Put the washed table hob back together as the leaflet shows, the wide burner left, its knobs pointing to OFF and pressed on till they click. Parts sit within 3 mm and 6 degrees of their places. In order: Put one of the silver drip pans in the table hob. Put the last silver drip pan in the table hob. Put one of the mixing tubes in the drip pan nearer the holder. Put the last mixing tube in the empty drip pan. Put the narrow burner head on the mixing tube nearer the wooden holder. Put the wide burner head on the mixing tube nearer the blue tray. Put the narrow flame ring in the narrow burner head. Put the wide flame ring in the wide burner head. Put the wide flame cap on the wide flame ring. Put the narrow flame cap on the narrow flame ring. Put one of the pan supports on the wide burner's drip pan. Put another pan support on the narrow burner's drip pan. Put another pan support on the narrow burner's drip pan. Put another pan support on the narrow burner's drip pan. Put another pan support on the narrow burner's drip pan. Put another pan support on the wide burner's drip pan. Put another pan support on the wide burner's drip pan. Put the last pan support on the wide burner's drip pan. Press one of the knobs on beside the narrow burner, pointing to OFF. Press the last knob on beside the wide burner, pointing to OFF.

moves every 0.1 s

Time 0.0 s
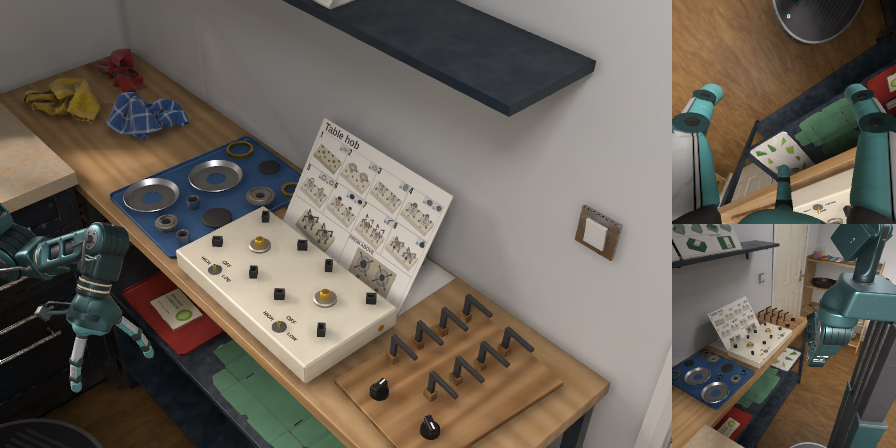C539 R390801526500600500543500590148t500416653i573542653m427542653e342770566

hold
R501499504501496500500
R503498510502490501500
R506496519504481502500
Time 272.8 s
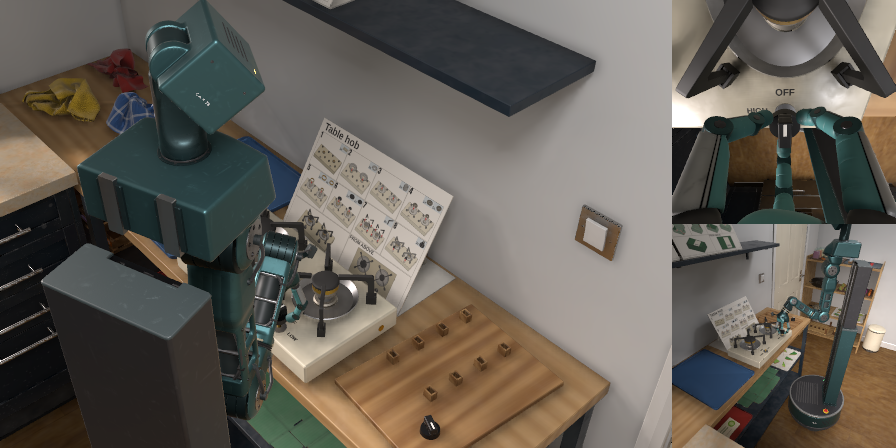C539 R472806559500600500518500402033t500476652i522513652m478513652e459777484

R500503500i486493494m514494494
R499507500500500499500i486493494m514494494
R499511500t500509497i486493494m514494494
R500512499i486493494m514494494
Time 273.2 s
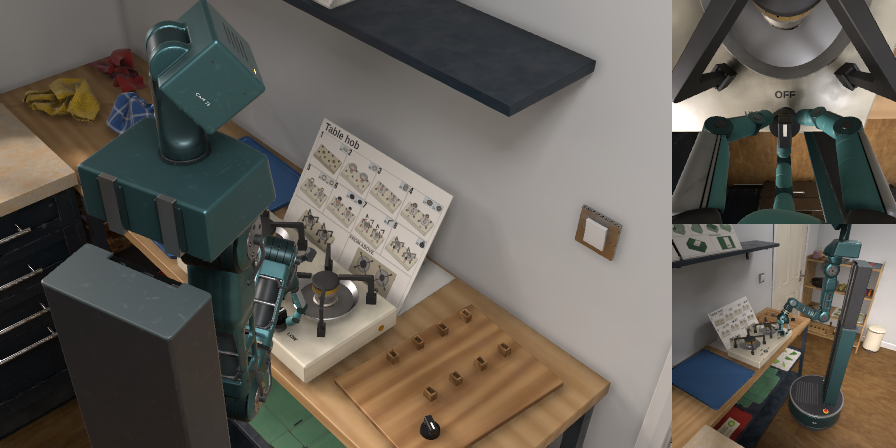C539 R472810559501600500518500402033t500476652i522513652m478513652e459777482

R500510499i486493494m514494494
R500508500i486493494m514494494
R500508501i486493494m513494494
R500508500i486493494m514494494
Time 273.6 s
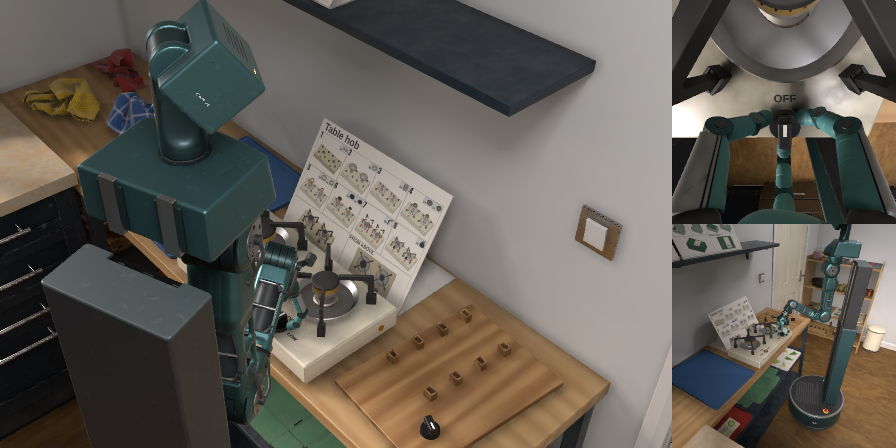C539 R472812559501600501518501402033t500476652i522513652m478513651e458777481

R500510500i486493494m514494494
R500512500i486493494m513494495
R500512500
R499512500
hold
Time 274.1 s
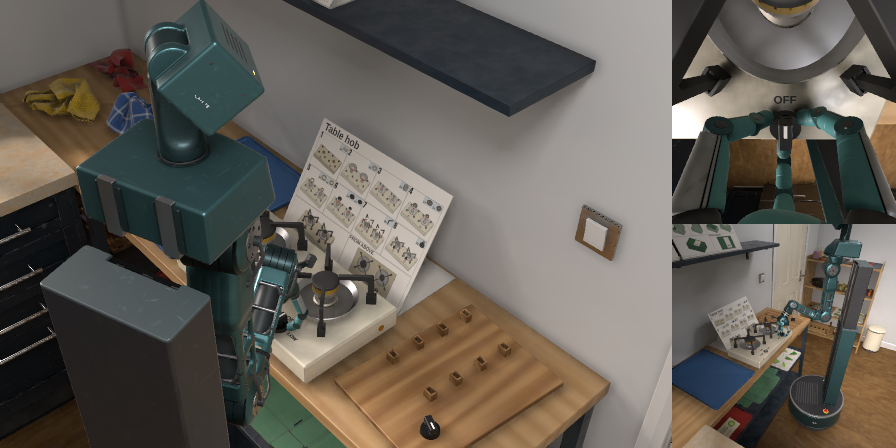C539 R472813559501600502518502402033t500477651i522513651m478513651e458776481

hold
R500507499
R500503499
R500500500
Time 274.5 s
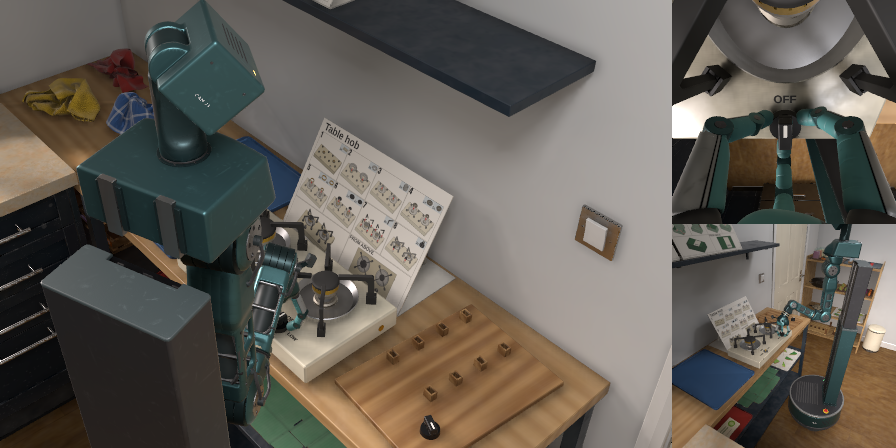C539 R472813559501600501518501402033t500477652i522513651m478513651e458777481

R500496500
hold
R499497500t500510496i487492495
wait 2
R500499500t500507497i489494496m510494496
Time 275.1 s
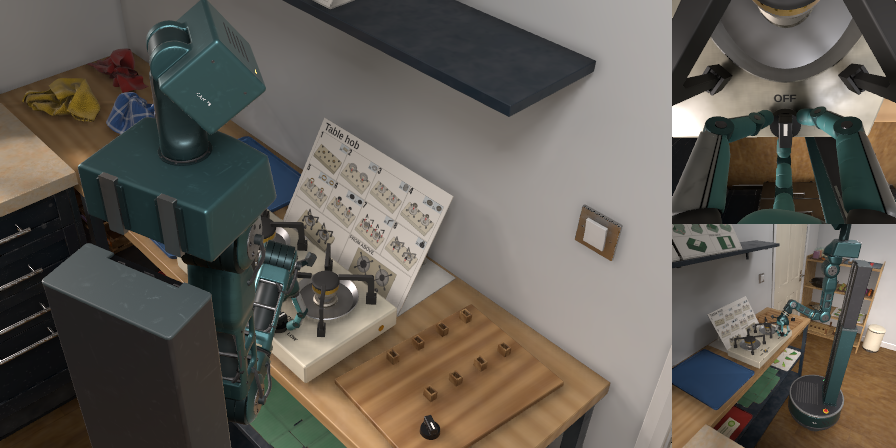C539 R472812559501600500518500402033t500477652i522513652m478513652e458777481

R500501500t500502499i496498499m503498499
Rt500499500i501500500m499500500
R500499500t500498500i501501500
R500499500t500498500i502501500m499501500
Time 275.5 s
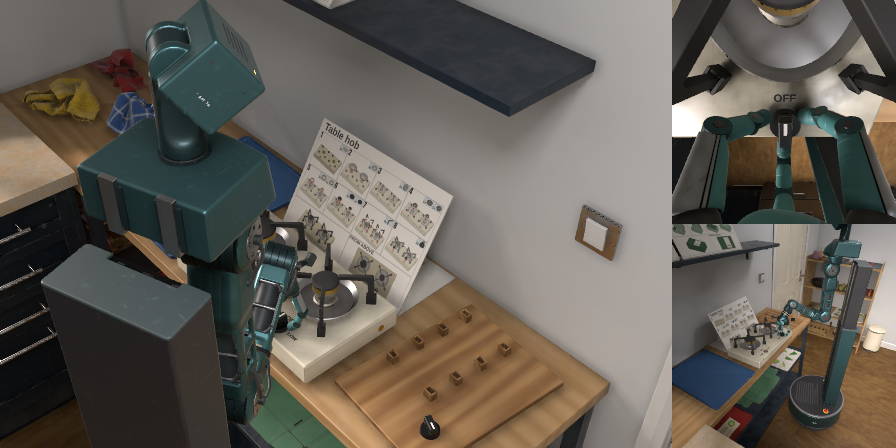C539 R472812559501600501518500402037t500475652i524514652m477513652e458777481

R500497500t500498500i502501500m498501500
R500488499t500494500i505503500m495503500
R501477498t500488500i509505500m490506500
R504470493499502500500t500488500
